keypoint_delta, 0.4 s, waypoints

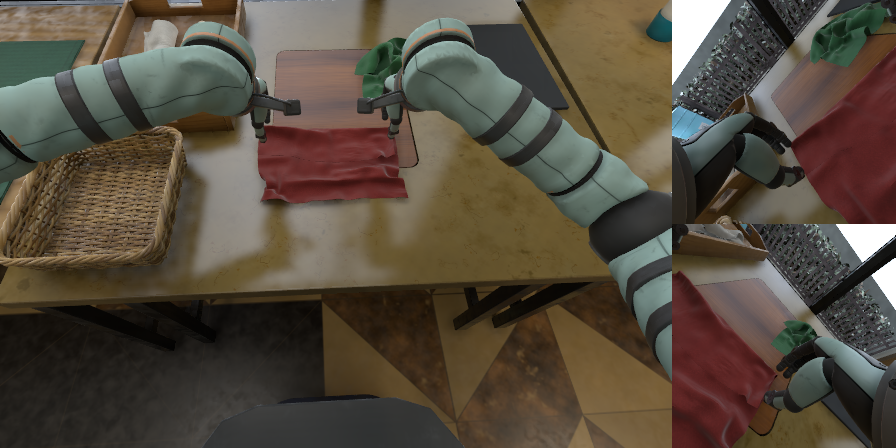R 97 407 421, 0 100 0, -5 0 100, 30, tips 12 18 105, 18 60 105, 3 60 105. L -117 408 411, 0 100 0, 5 0 -100, 30, tips 13 -18 104, 18 -60 105, 3 -60 105. Base. Head -3 46. Camera 484, 1 88 48, 100 -1 0

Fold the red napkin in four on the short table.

R507514443499499504500500495t500500500i500500500m500500500 L499513443499500504499500495t500500500i500500500m500500500 B500500500
